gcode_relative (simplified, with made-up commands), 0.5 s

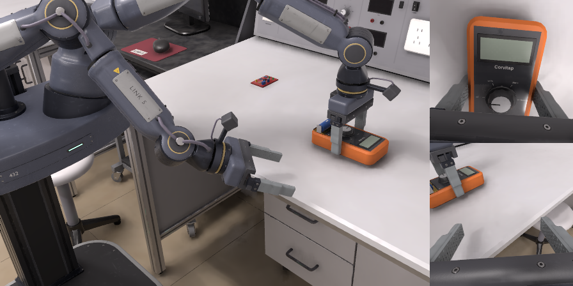R 543 321 48, 56 73 -39, 79 -61 0, 110. L 549 543 24, 0 0 -100, 3 -100 0, 82. Camera 1059 -277 609, -65 55 -52, 67 74 -7

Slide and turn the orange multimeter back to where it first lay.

T1 G91 G1 X0.0 Y0.1 Z0.0
T2 G91 G1 X-1.3 Y3.5 Z-5.9 A-0.2 B-0.1 C-1.1 S109.9
